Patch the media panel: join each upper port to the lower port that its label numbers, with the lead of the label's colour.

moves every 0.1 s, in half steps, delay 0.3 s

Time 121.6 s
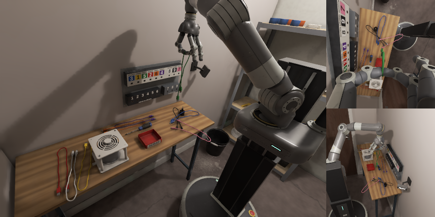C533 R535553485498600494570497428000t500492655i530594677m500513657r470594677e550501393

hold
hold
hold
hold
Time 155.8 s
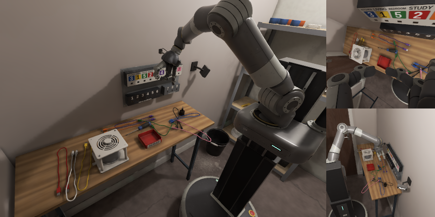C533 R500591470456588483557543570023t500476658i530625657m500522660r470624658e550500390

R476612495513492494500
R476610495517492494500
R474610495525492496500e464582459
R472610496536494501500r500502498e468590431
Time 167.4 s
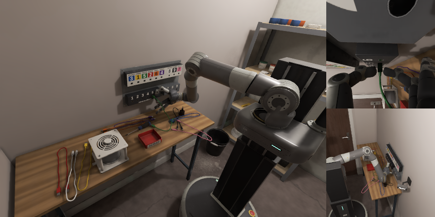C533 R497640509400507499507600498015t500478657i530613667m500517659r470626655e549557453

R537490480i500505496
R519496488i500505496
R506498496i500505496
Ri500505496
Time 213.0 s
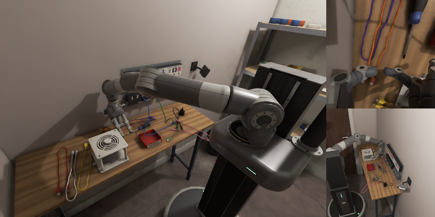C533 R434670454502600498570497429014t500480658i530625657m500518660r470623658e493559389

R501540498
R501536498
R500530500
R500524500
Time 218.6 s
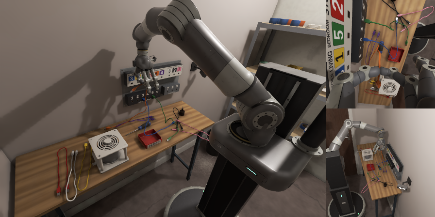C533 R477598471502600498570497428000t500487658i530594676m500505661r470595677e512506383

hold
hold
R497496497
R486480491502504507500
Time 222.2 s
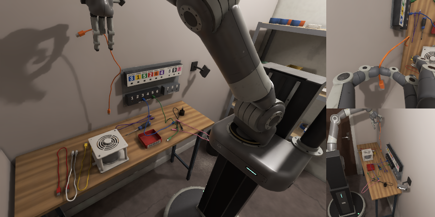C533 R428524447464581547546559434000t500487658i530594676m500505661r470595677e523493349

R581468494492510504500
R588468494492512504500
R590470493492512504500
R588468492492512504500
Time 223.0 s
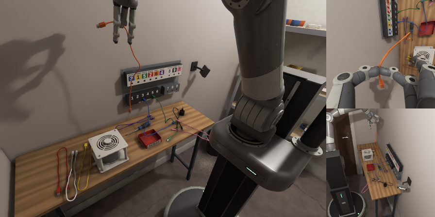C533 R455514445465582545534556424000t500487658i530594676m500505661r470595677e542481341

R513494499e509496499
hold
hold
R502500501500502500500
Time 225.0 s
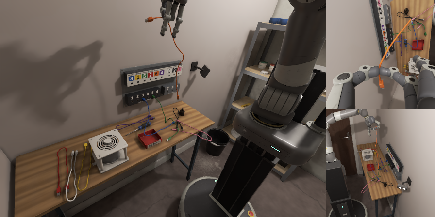C533 R501509466465583543529553421000t500487658i530594676m500505661r470595677e586477363

hold
hold
R527502512496508500500
R555504525489518502500
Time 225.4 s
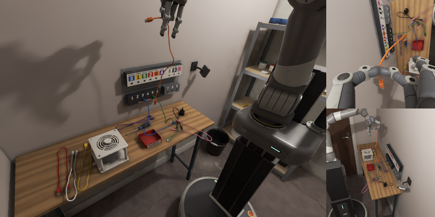C533 R501509466465583543529553421000t500487658i530594676m500505661r470595677e586478362

R576506532484524503500
R587506536483528505500
R589508537483530505500e518490515
R589508537483530505500
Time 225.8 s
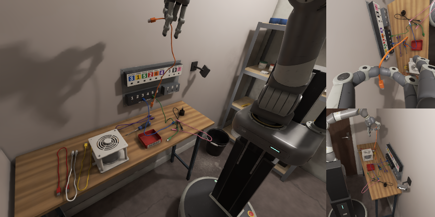C533 R507510468467585542523550417000t500487658i530594676m500505661r470595677e587477363

R590508540483528506500
R590508540485530507500
R591508538486530508500e513492517
R589508537486530510500e518490521
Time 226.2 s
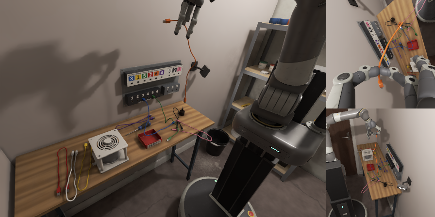C533 R527511476473589537502539408000t500487658i530594676m500505661r470595677e590475366

R585512536486530508500e513492524
R580520532486530503500t500521485e507494522
R568528525487528501500e503494520
R559534520487526500500e501496520
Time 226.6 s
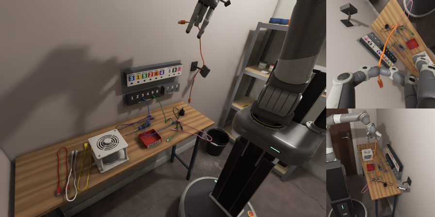C533 R547513484474591533478528406000t500487658i530594676m500505661r470595677e593473370

R551536517488524498500e503498520
R546534515491520497500e503498520
R540532513491518497500e506496519
R538532512491518497500
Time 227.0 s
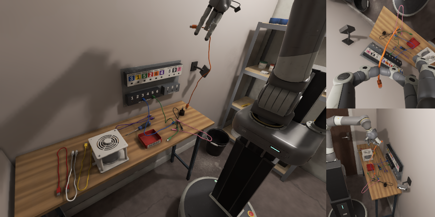C533 R562519490478593528458517411000t500487658i530594676m500505661r470595677e595472375

R538530512490518498500
R536530511490518498500
R534530511490518498500
R534530511492518499500
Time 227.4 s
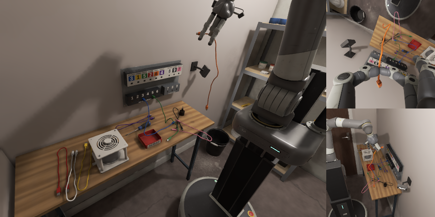C533 R572527493484596524445511417000t500487658i530594676m500505661r470595677e596471380

R536530511492518499500
R536530511492518499500
R536528511491516501500e538492531
R536528511489516500500
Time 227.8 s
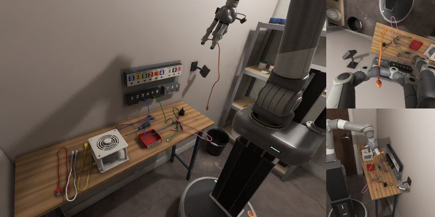C533 R580534496488598518434506425000t500487658i530594676m500505661r470595677e599470385

R536528511491516501500
R530524511493516502500
R515514506
hold
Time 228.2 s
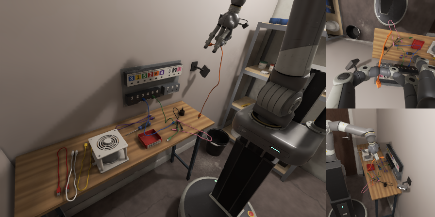C533 R588541498490599512425500434000t500487658i530594676m500505661r470595677e607469392

hold
hold
hold
hold
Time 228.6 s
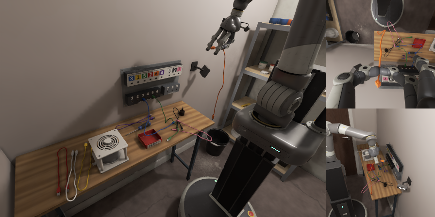C533 R593544500489599510420497440000t500487658i530594676m500505661r470595677e613468395

hold
hold
hold
hold
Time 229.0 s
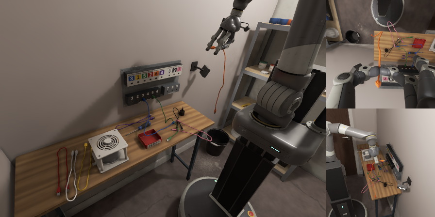C533 R593544500490599510420498440000t500487658i530594676m500505661r470595677e613468395

hold
hold
hold
hold
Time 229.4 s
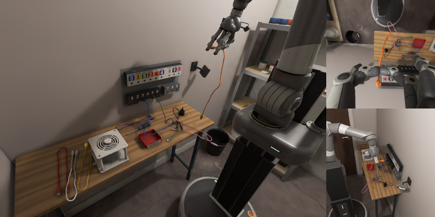C533 R592544500490599510420498439000t500487658i530594676m500505661r470595677e613468395

hold
hold
hold
hold
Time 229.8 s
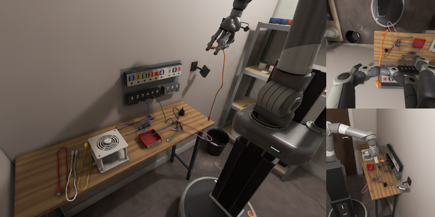C533 R592544500490599510420498439000t500487658i530594676m500505661r470595677e613468395

hold
hold
hold
hold
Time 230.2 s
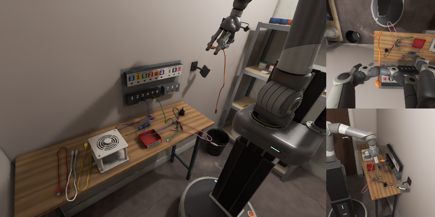C533 R592544500490599510420498439000t500487658i530594676m500505661r470595677e613468395

hold
hold
hold
hold
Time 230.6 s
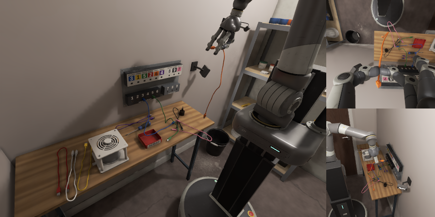C533 R592544500490599510420498439000t500487658i530594676m500505661r470595677e613468395

hold
hold
hold
hold
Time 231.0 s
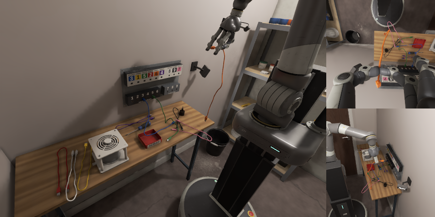C533 R592544500490599510420498439000t500487658i530594676m500505661r470595677e613468395

hold
hold
hold
hold
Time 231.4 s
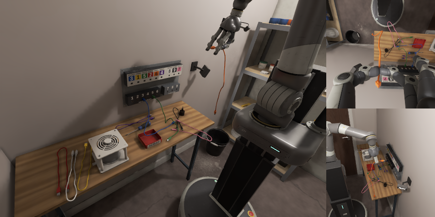C533 R592544500490599510420498439000t500487658i530594676m500505661r470595677e613468395

R500500500501500498500
R496506499503502491500
R492510497508502484500
R488512498514502480500e421510466
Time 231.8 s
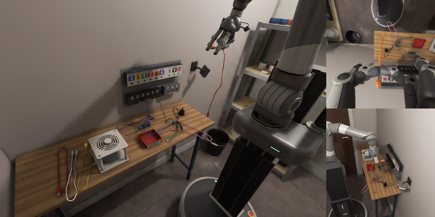C533 R592544500490599510420498439000t500487658i530594676m500505661r470595677e613468395

R488514498515502478500e402518464
R484520498510502478500e400526470
R479526499508502479500e406530478
R475532497505502487500e421528488
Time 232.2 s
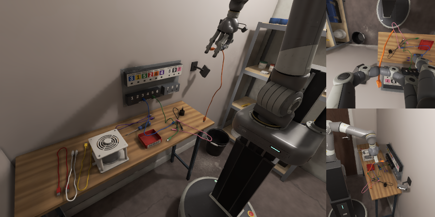C533 R591546499500599516420510441000t500487658i530594676m500505661r470595677e603469391

R474536497500502496500e438526501
R474536497493500502500
R475532497487500506500
R483524500483500511500
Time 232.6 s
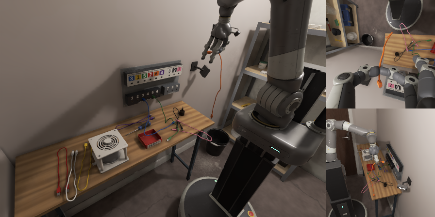C533 R587552499514597522422524443000t500487658i530594676m500505661r470595677e583475386

R487518500482500515500
R486518497480502518500
R481522493480504518500
R471532487486510514500
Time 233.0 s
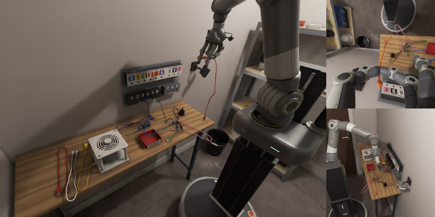C533 R582559498511599513421517442000t500487658i530594676m500505661r470595677e579477392

R463546480493516508500
R456552475499520504500
R455552473500524500500
R454552474500524500500
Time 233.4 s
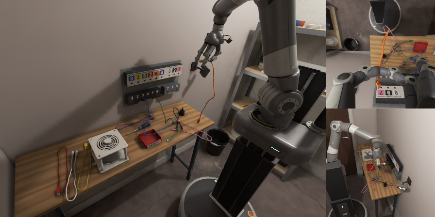C533 R577565497499600499417499444000t500487658i530594676m500505661r470595677e581477400

R456554475500522500500e471514487
R456554475500522500500
R456554475500524500500
R453554476502524501500
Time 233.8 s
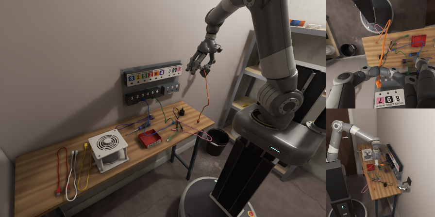C533 R567576491498600499409498459000t500487658i530594676m500505661r470595677e574480397

R453554476502524501500e478514490
R456552475499524502500e481514495
R458552476499524502500e471520491
R455554477500524500500e466526489
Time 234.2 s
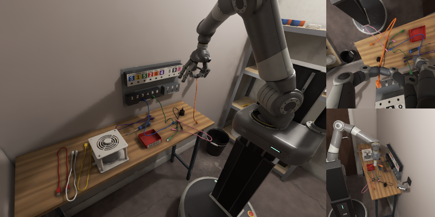C533 R557589486498600499403498476000t500487658i530594676m500505661r470595677e566485394

R455556477500526500500
R459558478502528501500
R466558483501530503500
R476560489499534502500
